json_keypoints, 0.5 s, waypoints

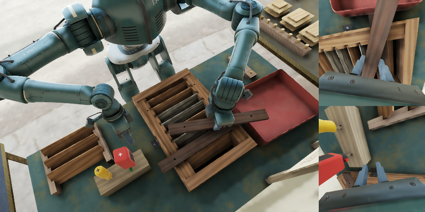R 425 -260 100, 36 1 -93, -93 -1 -36, 24. L 544 40 110, -1 0 -100, 92 -39 -1, 39. Base. Camera 708 -236 743, -46 19 -87, 51 86 -8
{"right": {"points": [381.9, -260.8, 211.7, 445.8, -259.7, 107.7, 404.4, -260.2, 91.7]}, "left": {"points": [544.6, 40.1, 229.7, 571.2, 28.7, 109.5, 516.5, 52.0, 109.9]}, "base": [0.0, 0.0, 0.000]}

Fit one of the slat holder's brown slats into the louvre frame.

{"right": {"points": [325.7, -375.2, 199.3, 404.3, -374.0, 105.9, 365.7, -374.1, 84.0]}, "left": {"points": [573.3, -17.4, 227.1, 597.5, -17.6, 107.0, 548.1, -16.9, 107.2]}, "base": [0.0, -0.1, 0.000]}
